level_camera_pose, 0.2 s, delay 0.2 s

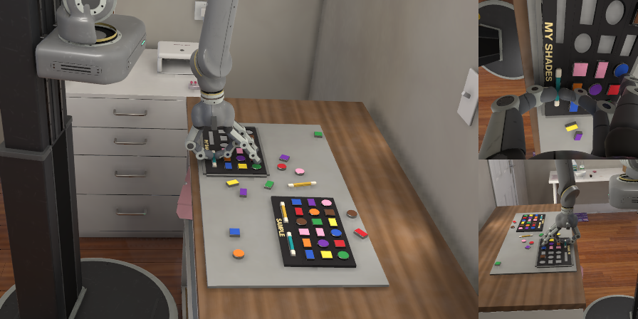R 3 878 1459, 9 100 1, 99 -9 9, 2, tips 0 -14 157, 30 114 166, 0 10 160, -30 114 166. Base. Camera 899, 4 52 86, 100 -8 0
R501719615509600501599491509002t500500500i500500500m500500500r500500500 B500500500

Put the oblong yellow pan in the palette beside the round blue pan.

R501719615509600501599491509012t500496500i500509493m500506500r500509493
